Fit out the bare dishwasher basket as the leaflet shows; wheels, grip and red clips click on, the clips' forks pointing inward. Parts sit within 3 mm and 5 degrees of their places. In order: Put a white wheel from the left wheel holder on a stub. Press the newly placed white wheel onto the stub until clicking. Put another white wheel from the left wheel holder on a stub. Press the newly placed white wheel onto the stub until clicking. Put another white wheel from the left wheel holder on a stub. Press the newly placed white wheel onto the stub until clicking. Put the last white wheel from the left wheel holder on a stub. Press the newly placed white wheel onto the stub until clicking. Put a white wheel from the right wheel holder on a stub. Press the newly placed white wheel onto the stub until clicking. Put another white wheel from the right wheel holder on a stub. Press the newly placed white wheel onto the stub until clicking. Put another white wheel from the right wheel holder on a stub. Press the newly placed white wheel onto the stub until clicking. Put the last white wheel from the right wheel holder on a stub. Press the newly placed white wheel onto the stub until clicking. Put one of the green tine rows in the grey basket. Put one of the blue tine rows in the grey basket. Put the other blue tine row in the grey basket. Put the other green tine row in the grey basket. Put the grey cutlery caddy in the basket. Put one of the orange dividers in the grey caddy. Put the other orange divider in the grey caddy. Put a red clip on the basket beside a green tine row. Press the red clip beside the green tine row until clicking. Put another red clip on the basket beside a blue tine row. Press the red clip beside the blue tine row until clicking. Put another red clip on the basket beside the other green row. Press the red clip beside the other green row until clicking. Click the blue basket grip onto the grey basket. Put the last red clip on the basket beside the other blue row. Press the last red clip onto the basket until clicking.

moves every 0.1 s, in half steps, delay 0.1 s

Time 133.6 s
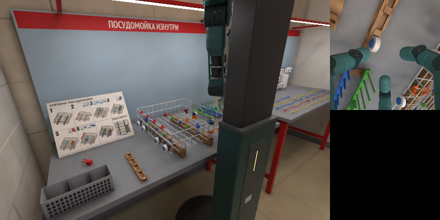C520 R606591516477593471416466457048t500468652i528516652m472516653e571544469

hold
hold
hold
hold
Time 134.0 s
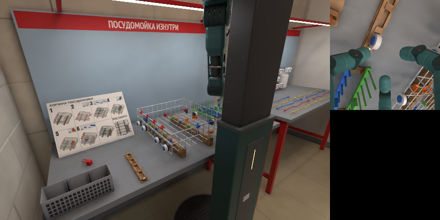C520 R606591515476593472416466457048t500468652i528516652m472516653e572544468

hold
hold
hold
hold
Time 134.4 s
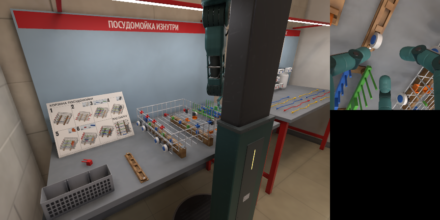C520 R606591516477593471416466457048t500468652i528516652m472516653e572544469

R500526497
R500554497
R497562498
R498550499
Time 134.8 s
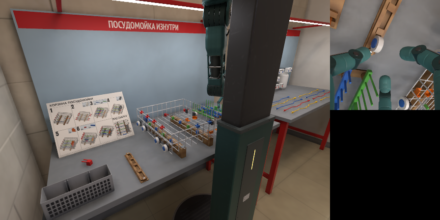C520 R606598515476593471416465457048t500468652i528516652m472516653e571544467

R498530499
hold
R500500500501498498500
hold
